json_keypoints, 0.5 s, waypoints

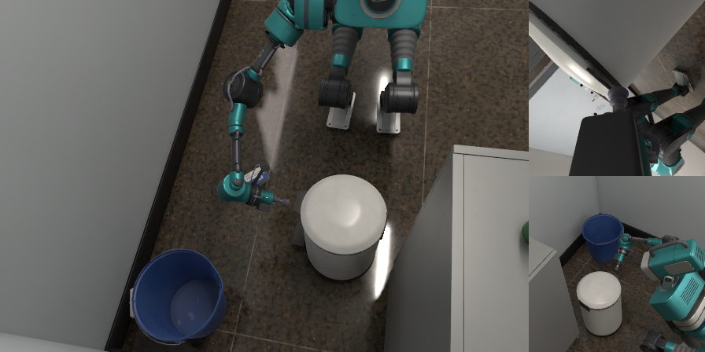R 591 -198 352, -9 86 -50, -38 -49 -78, 40. Camera 1072 -13 1546, -42 -20 -89, -19 97 -13
{"arm": {"points": [601.9, -301.2, 411.4, 602.5, -182.9, 375.3, 579.9, -212.4, 328.2]}}

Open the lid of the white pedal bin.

{"arm": {"points": [584.1, -317.8, 383.4, 589.9, -198.6, 350.9, 566.9, -225.7, 302.6]}}
